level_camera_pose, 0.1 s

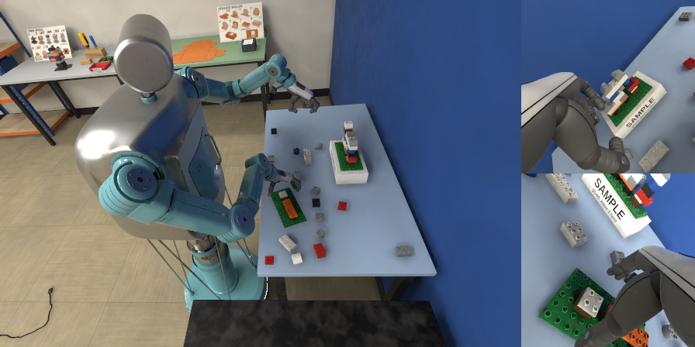R -2 868 758, -5 100 -2, 96 5 26, 96, tips 15 -12 123, 21 102 125, 4 107 125. L 107 636 969, -1 100 0, -98 -1 20, 31, tips 16 -15 107, 16 -79 108, 6 -44 74. Base. Camera 926, -8 70 71, 99 11 0
R500717439495600498596505526096t500500500i500500500m500500500 L527659492499600500402499520031t500500500i500500500m500500500 B500500500

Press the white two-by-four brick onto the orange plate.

Rt500507502i500501500m500497500
